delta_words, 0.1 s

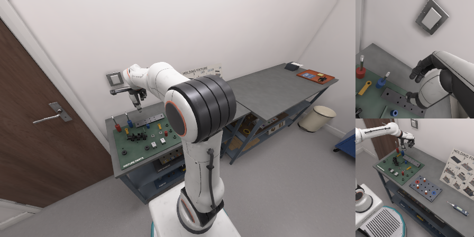R -258 493 609, 2 100 0, -45 1 89, 40, tips 21 36 177, 34 97 179, 9 97 178, -14 57 94, -31 56 85. Base. Head -28 45. Camera 657, 0 70 71, 100 0 0

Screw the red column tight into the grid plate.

R left 45 up 8 near 24 tipnear 1 ccw 8 tipleft 1t500500500r500500499l500500500 E500500
